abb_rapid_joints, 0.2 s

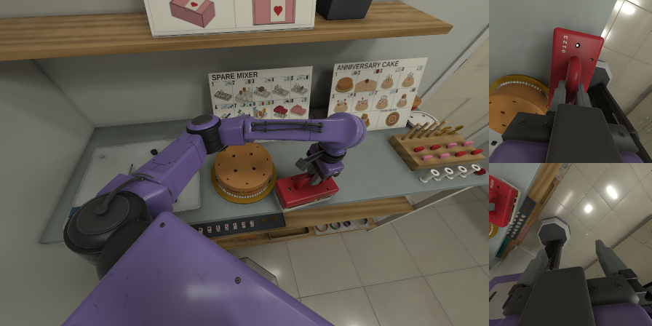R joints 162 74 57 118 8 -152 110, 341 -319 375, 0 0 -100, 0 -100 0, 94. L joints 76 16 106 93 -57 -129 76, 472 -5 130, 0 1 -100, -68 -73 0, 21. Torso joints 780. Base. Head 31 55. Camera 112 37 625, 49 29 -82, 52 -86 0
T_ROB_R: MoveAbsJ [162.5,73.7,57.3,117.8,8.2,-151.9,109.5], vmax, fine, tool0;
T_ROB_R: g_MoveTo 94.0;
T_ROB_L: MoveAbsJ [76.1,16.3,105.9,92.8,-56.8,-128.7,76.2], vmax, fine, tool0;
T_ROB_L: g_MoveTo 21.0;
Set_torso [779.6];
Set_base [0.0,0.0,0.0];
Set_head [31.0,55.1];

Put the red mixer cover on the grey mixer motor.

T_ROB_R: MoveAbsJ [162.5,73.7,57.2,117.9,8.2,-151.9,109.6], vmax, fine, tool0;
T_ROB_L: MoveAbsJ [75.8,16.5,105.8,93.0,-57.2,-128.5,76.0], vmax, fine, tool0;
T_ROB_L: g_MoveTo 0.0;
Set_base [-0.2,0.0,0.0];
Set_head [30.9,55.1];
